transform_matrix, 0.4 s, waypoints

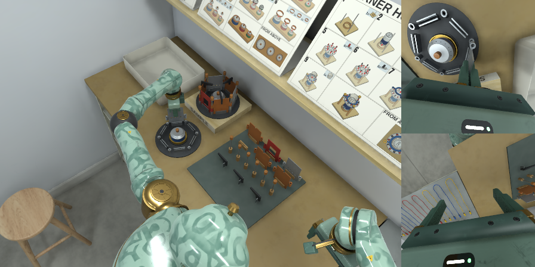R 402 -88 323, 0 0 -100, 0 100 0, 110. L 309 715 90, 0 0 -100, 33 94 0, 2. Base. Camera 21 -150 1169, 25 53 -81, 90 -45 -1
right matrix: -1.000 0.000 -0.004 0.402 0.000 1.000 0.000 -0.088 0.004 0.000 -1.000 0.323; gripper: 0.110
left matrix: -0.943 0.332 0.005 0.309 0.332 0.943 -0.004 0.715 -0.006 -0.002 -1.000 0.090; gripper: 0.002
base: 0.000 0.000 0.000

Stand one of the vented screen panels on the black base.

right matrix: -1.000 0.000 -0.004 0.402 0.000 1.000 0.000 -0.089 0.004 0.000 -1.000 0.323
left matrix: -0.943 0.331 0.005 0.310 0.331 0.943 -0.004 0.715 -0.006 -0.002 -1.000 0.076; gripper: 0.000
